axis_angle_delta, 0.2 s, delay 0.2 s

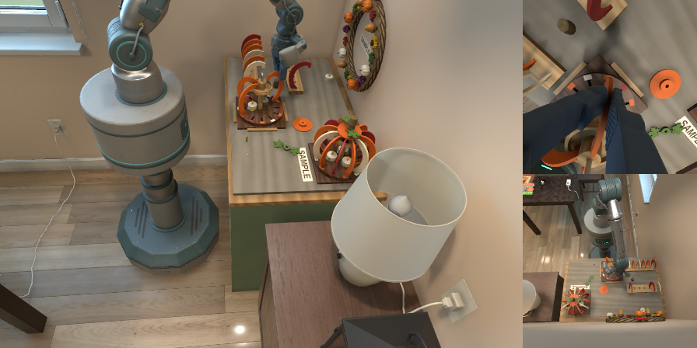R 538 122 983, 0 -1 -100, 51 -86 1, 5. Base. Camera 321 -988 1755, 10 63 -77, 99 -8 6

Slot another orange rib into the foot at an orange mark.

position: -0.1 0.0 -1.0; gripper: 0.0
base: 0.0 0.0 0.0
